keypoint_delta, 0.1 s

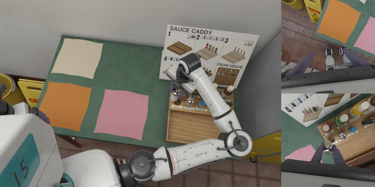R 177 876 380, -1 100 0, 70 1 -71, 36. L -428 807 201, 0 100 0, 93 0 37, 128. Base. Camera 1838, 1 92 40, 100 -1 0

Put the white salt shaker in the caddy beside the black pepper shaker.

R518515496507501499497500502 L500500500500500500500500500 B500500500
